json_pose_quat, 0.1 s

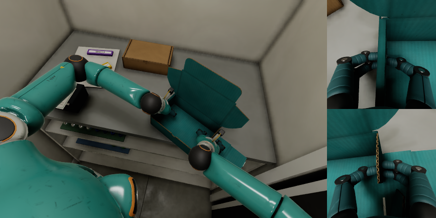R 537 -108 21, 72 4 -69, -2 -100 -8, 6, tips 0 -15 129, 12 8 130, -12 9 131. L 530 136 19, 58 12 -80, 1 -99 -14, 5, tips 0 17 130, 12 -8 128, -12 -4 132. Base. Camera 156 -113 667, 45 32 -83, 66 -75 7
{"right": {"position": [0.537, -0.108, 0.021], "rotation": [0.033, -0.919, 0.023, -0.393], "gripper": 0.006, "thumb": [0.000, -0.015, 0.129], "index": [0.012, 0.008, 0.130], "middle": [-0.012, 0.009, 0.131]}, "left": {"position": [0.530, 0.136, 0.019], "rotation": [0.068, -0.949, 0.019, -0.306], "gripper": 0.005, "thumb": [0.000, 0.017, 0.130], "index": [0.012, -0.008, 0.128], "middle": [-0.012, -0.004, 0.132]}, "base": [0.000, 0.000, 0.000]}

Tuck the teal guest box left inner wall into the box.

{"right": {"position": [0.532, -0.110, 0.059], "rotation": [0.034, -0.924, 0.024, -0.380], "gripper": 0.040, "thumb": [0.000, -0.030, 0.130], "index": [0.012, 0.027, 0.131], "middle": [-0.012, 0.030, 0.131]}, "left": {"position": [0.530, 0.137, 0.017], "rotation": [0.070, -0.949, 0.017, -0.307], "gripper": 0.000, "thumb": [0.000, 0.007, 0.124], "index": [0.012, -0.006, 0.127], "middle": [-0.012, 0.008, 0.125]}}
